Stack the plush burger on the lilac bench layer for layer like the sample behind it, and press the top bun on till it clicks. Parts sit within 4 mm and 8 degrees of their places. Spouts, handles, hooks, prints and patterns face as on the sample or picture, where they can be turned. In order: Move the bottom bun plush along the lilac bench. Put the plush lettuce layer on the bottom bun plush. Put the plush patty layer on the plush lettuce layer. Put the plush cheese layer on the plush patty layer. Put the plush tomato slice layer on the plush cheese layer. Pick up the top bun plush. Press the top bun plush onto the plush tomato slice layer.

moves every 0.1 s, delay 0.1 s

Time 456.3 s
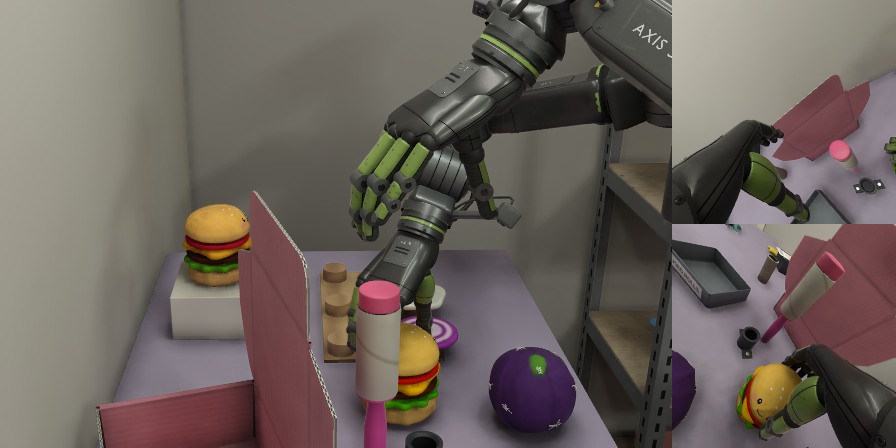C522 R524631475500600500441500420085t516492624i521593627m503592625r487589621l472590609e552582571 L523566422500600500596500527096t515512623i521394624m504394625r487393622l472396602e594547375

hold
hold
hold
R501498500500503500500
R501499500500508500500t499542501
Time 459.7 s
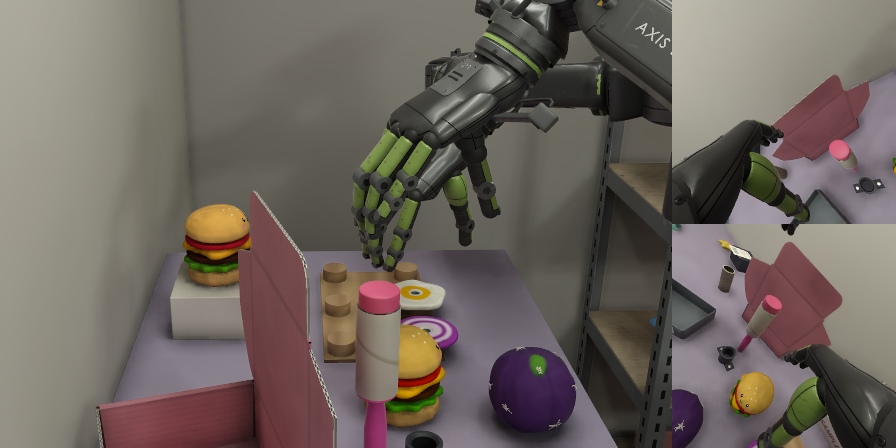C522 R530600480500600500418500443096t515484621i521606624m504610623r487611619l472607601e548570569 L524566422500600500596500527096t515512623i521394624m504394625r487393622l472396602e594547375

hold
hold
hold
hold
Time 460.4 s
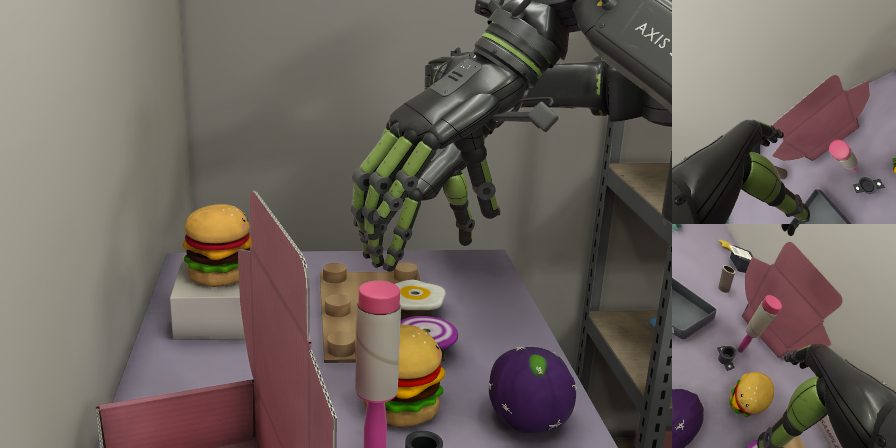C522 R530600480500600500418500442096t515484621i521606624m504610623r487611619l472607601e548570569 L524566422500600500596500527096t515512623i521394624m504394625r487393622l472396602e594547375

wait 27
Ri500504498
hold
hold
hold
hold
Rl500501499
hold
hold
Rl499503498
hold
hold
Rl500501499
hold
Rl500501499
Rl499503498
hold
hold
Rl500501499
hold
Rl500501499
Rl499503498
hold
hold
Rl500501499
hold
hold
Rl499503498
hold
hold
Rl500501499
hold
Rl500499500
hold
hold
Rl500502499
hold
hold
Rl499502498
hold
Rl500501499
Ri500504498
Rl500502499
hold
hold
Rl499502498
hold
hold
hold
Rl500502499
hold
Rl500502498
Rl499502499
hold
Rl499502499
Rl500501499
hold
Rl500501499
Rl499504498
hold
Rl500502499
Rl500499500
hold
Rl500501499
hold
hold
hold
hold
hold
hold
hold
hold
hold
hold
Rl499503498
hold
hold
hold
Rl500501499
hold
hold
Rl499503498
hold
hold
Rl500501499
hold
hold
Rl499503498
hold
hold
Rl500501500
hold
Rl500499501
done
